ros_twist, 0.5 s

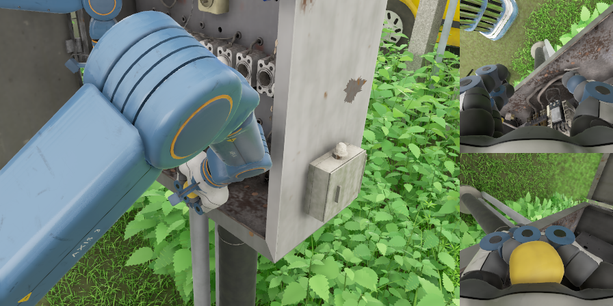R 498 8 71, 4 70 -71, -3 72 70, 0, tips 0 -20 119, 16 -16 73, -16 -15 79. L 489 225 182, 0 0 -100, 66 75 0, 66, tips 0 45 116, 16 -44 117, -15 -43 117. Camera 85 -517 543, 61 61 -50, 71 -70 1

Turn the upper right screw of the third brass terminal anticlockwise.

right_twist: {linear: {x: 0.001, y: -0.040, z: -0.021}, angular: {x: -0.96, y: 0.00, z: 0.00}}
right_gripper: {position: 0.012}
right_thumb: {thumb_x: 0.000, thumb_y: 0.000, thumb_z: 0.000}
right_index: {index_x: 0.000, index_y: 0.000, index_z: 0.000}
right_middle: {middle_x: 0.003, middle_y: 0.000, middle_z: 0.000}
left_twist: {linear: {x: 0.000, y: 0.000, z: 0.000}, angular: {x: 0.00, y: 0.00, z: 0.00}}
left_gripper: {position: 0.066}
left_thumb: {thumb_x: 0.000, thumb_y: 0.000, thumb_z: 0.000}
left_index: {index_x: 0.000, index_y: 0.000, index_z: 0.000}
left_middle: {middle_x: 0.000, middle_y: 0.000, middle_z: 0.000}
